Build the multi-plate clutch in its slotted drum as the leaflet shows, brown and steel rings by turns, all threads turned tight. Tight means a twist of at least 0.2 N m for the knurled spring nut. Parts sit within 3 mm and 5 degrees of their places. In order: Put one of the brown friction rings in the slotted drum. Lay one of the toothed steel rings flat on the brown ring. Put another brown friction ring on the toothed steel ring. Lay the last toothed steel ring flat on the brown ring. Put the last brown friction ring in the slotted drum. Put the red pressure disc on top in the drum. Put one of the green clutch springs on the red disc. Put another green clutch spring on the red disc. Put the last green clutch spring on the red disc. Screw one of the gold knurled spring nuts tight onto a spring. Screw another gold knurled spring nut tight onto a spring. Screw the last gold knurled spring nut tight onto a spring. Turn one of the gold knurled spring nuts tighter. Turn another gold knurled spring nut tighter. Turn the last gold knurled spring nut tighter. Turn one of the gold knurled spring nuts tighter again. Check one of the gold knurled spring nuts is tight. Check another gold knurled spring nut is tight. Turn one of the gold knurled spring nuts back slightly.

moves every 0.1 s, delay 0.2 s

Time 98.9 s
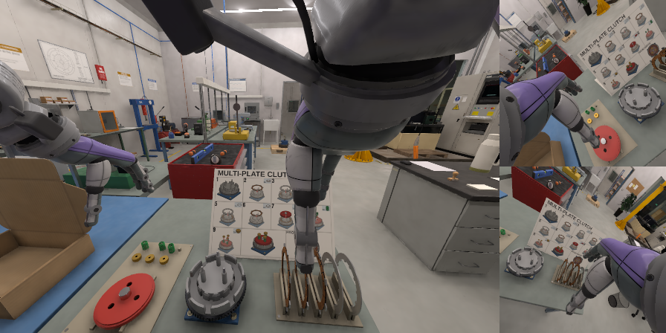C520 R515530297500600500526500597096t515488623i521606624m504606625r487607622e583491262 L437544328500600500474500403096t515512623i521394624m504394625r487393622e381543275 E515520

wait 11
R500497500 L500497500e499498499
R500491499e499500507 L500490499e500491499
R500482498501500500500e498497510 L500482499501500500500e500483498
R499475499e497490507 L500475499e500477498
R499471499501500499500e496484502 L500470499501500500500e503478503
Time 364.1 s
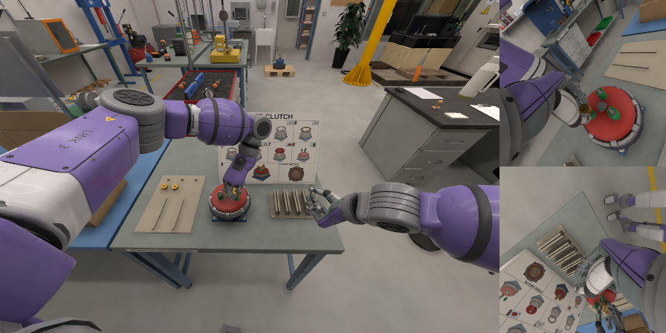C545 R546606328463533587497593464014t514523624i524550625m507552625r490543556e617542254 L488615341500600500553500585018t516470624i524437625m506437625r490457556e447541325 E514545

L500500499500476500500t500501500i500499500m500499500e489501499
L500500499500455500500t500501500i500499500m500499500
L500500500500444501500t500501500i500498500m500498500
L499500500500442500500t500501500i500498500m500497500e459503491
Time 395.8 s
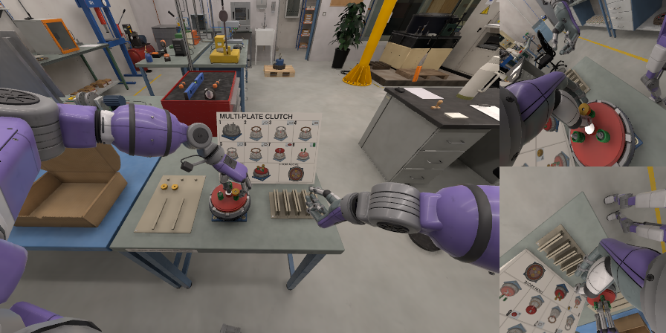C545 R546606328463532587497593464014t514523624i524550625m507552625r490543556e617542254 L487616341499600499401499510028t515475625i524432625m507432625r490460563e409536313 E514545

L500501499500478500500
L500500499500479500500e502484501
L500499499500478500500
L501500498500476499500
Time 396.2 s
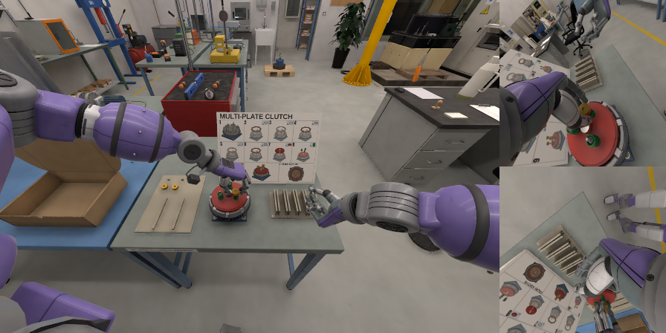C545 R546606328463533587497593464014t514523624i524550625m507552625r490543556e617542254 L487616341499600500403499475028t515475625i523432625m507432625r490460566e408528311 E514545

L501499500500476499500
L499500501500475500500
L499500501500474500500
L500500501500466500500e503517501
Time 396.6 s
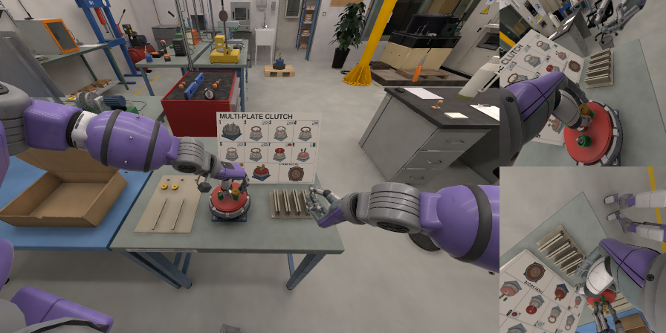C545 R546606328463533587497593464014t514523624i524550625m507552625r490543556e617542254 L487616341500600499416499445028t515475625i523432625m507432625r490460566e405530309 E514545

L501500501501453501500
L502499501501444500500e527520517
L501500500501441500500
L501500500500441500500e545518524
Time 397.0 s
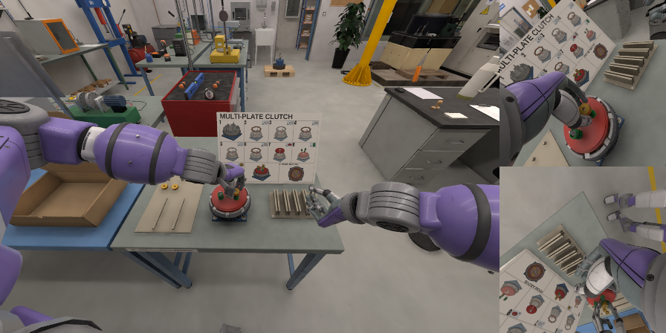C545 R546606328463532587497593464014t514523624i524550625m507552625r490543556e617542254 L487616341500600499458499409028t515475625i523432625m507432625r490460566e406538310 E514545

L500501499500442501500
L500501499500442502500e549519517
L501500499499442502500e548513514
L501500499499458502500e536503510
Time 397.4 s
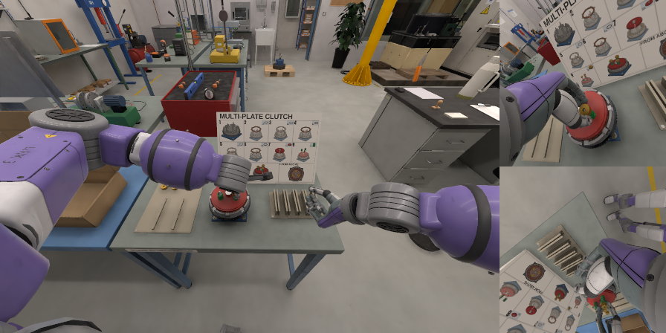C545 R546606328463533587497593464014t514523624i524550625m507552625r490543556e617542254 L487616341501600500539499408028t515475625i523432625m507432625r490460566e421546318 E514545

L501501499499480501500
L500500499500495501500
hold
hold
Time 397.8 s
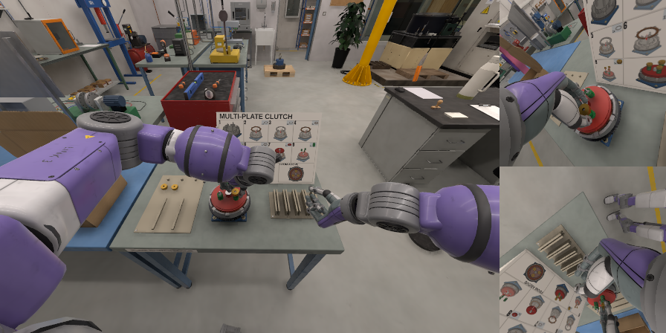C545 R546606328463533587497593464014t514523624i524550625m507552625r490543556e617542254 L487616341500600500577499437028t515475625i523432625m507432625r490460566e434549322 E514545

L500501500t500497499m500501500
Lt500493499i500504500m500505500
Lt500494500
L500500500500501500500t500499500i500504500m500505500
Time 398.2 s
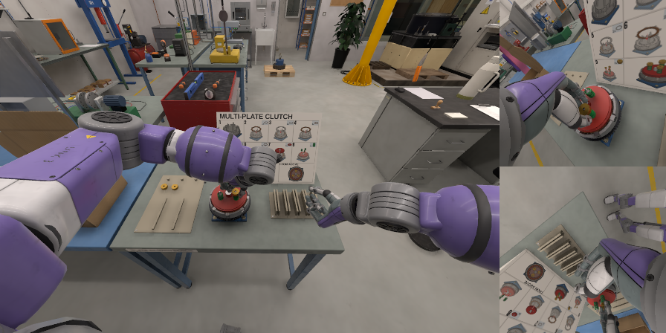C545 R546606328463533587497593464014t514523624i524550625m507552625r490543556e617542254 L487616341500600500577500436026t515473624i523432625m507433625r490460566e435549322 E514545

Li501500500m500501500
L500500501500504500500t501488497i499505499m499506498r500500499
L500500501500523500500t502476492i498510497m499510495r500500497
L500500501500543500500i498510497m499511495e471483495
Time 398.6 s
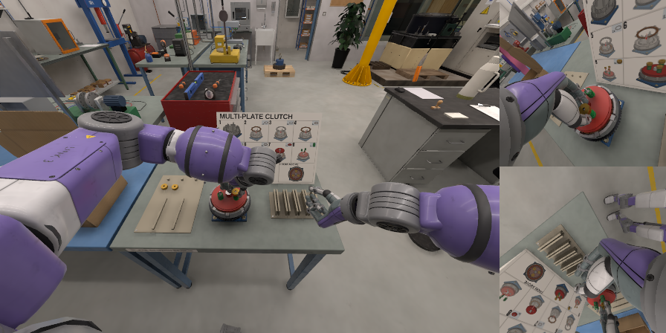C545 R546606328463533587497593464014t514523624i524550625m507552625r490543556e617542254 L487616341500600500577500436022t515472624i524435625m507436626r490460566e435549322 E514545

L499500500500555499500t502476491i499510496r500500497
L499500500500558499500t502474490i499512496m500512495r500500497e454479484
L500499501500559500500t503471488i499513495m500513494
L500499501500558500500t503470487i498514495m500514494r500500497
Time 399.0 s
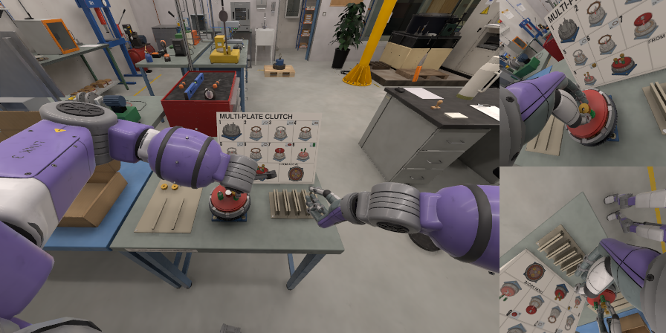C545 R546606328463532587497593464014t514523624i524550625m507552625r490543556e617542254 L487616341500600500526500404018t515469624i523436625m506437625r490460562e425544320 E514545

L500500500500559499500e462481478
L500500500499558499500r500499497
L500499500499548499500
L501499500500536499500
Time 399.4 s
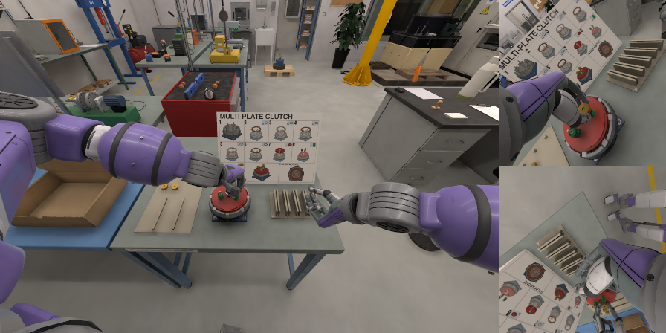C545 R546606328463533587497593464014t514523624i524550625m507552625r490543556e617542254 L487616341499600500447499415017t516469624i524437625m507437625r490460559e408537312 E514545

L501500499500529499500r500499499e512471506
L502500498499528499500e526460512
L501499500499523500500e525467511
L501499501500517500500m499515493r500499499
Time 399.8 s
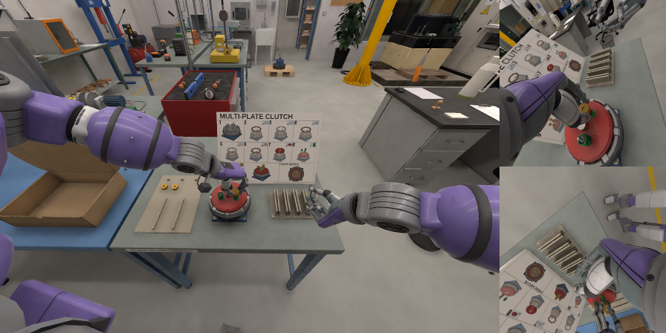C545 R546606328463533587497593464014t514523624i524550625m507552625r490543556e617542254 L487616341500600500412499453017t515469624i524437625m507436625r490458557e407527310 E514545

L501499501501514500500
L501499500500513500500
L501499500499514500500
L501499499499514500500t500470487m500513494
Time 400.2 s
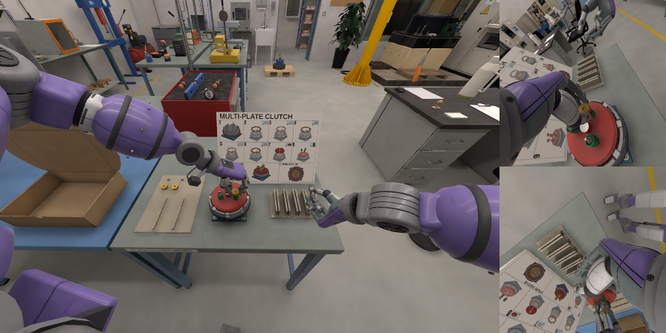C545 R546606328463533587497593464014t514523624i524550625m507552625r490543556e617542254 L487616341500600500403500476017t517469624i524437625m506437625r490457556e412520313 E514545

L501499499500514500500e493521497
L501499499500514500500
L501499499500518500500e499520500
L501500499500533500500
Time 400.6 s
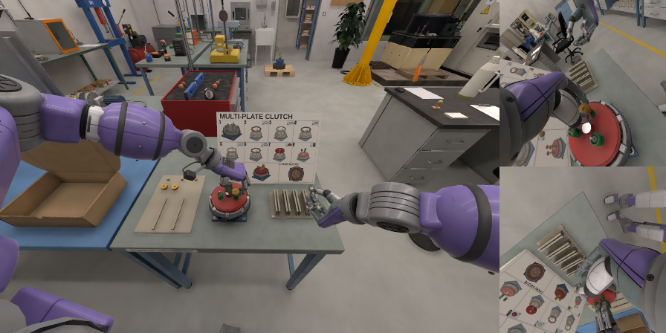C545 R546606328463533587497593464014t514523624i524550625m507552625r490543556e617542254 L487616341499600500400499495017t516469624i524437625m507437625r490457556e408530311 E514545

L501500499500548500500
L501499499499558499500
L501499499499557500500e544510521
L501499499499552500500
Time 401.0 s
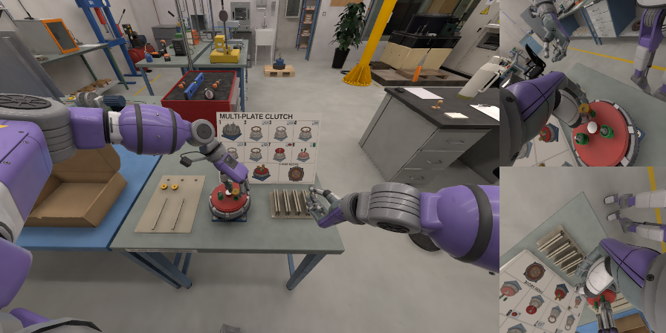C545 R546606328463533587497593464014t514523624i524550625m507552625r490543556e617542254 L487616341500600500411499545017t516469624i524437625m507437625r490457556e412539314 E514545

L501499499500548500500e543501516
L500499498500543501500
L500499498500539501500
L500499499500537501500e530498507
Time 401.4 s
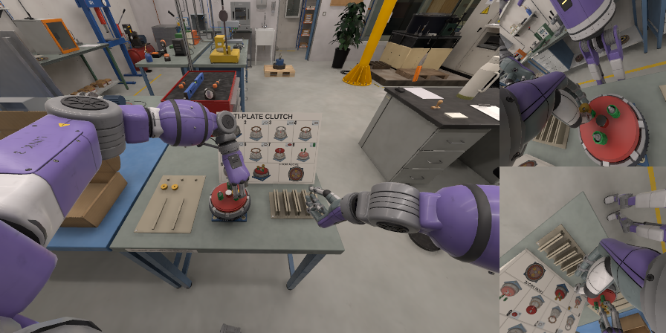C545 R546606328463533587497593464014t514523624i524550625m507552625r490543556e617542254 L487616341501600500462501593018t517469624i524436625m507437625r490457556e428542321 E514545

L499499499500536501500t497470487e529493506
L499499499501534501500
L499499499501533501500
L499499499501532501500e518494502
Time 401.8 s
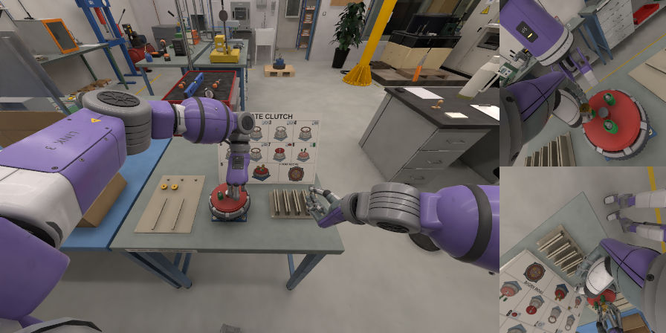C545 R546606328463533587497593464014t514523624i524550625m507552625r490543556e617542254 L488616341501600499512501599017t519469624i524436625m507438624r490457556e441541324 E514545

L498499499500528501500
L498499499500518501500t494470487m499511495
hold
L499499500
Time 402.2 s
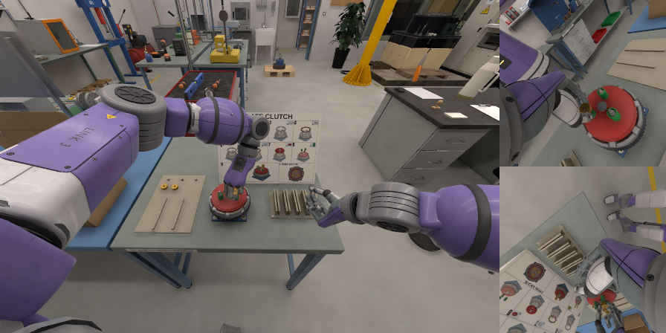C545 R546606328463533587497593464014t514523624i524550625m507552625r490543556e617542254 L488616341501600499550500586018t519470624i524436625m506438624r490457556e448540325 E514545

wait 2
Lt497479492i499510497m500508496
Lt498494498i500503499m500502499
Lt500501500i500499500m500499500
Lt499501500m500498500
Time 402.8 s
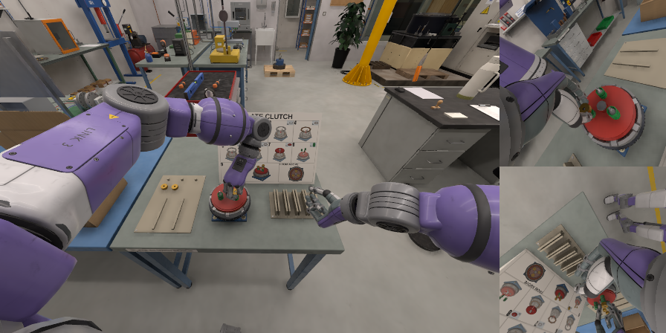C545 R546606328463533587497593464014t514523624i524550625m507552625r490543556e617542254 L488616341501600499553501585018t519469624i524436625m505438624r490457556e449540325 E514545

Lt499501500i500498500m500498500
Lt499501500i500497500m500498500
Lt498506500i500493500m500494500r500501502
Lt497508499m501492500r500501505
